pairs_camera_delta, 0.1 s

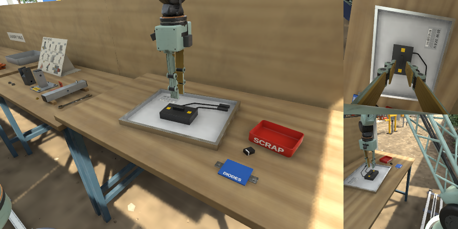R 22 -96 805, 6 86 50, 46 -47 75, 34. Camera 457, -7 -86 -51

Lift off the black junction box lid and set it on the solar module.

position x=+0 y=+1 z=+1 rotation rx=+0.1 ry=+0.0 rz=+0.0
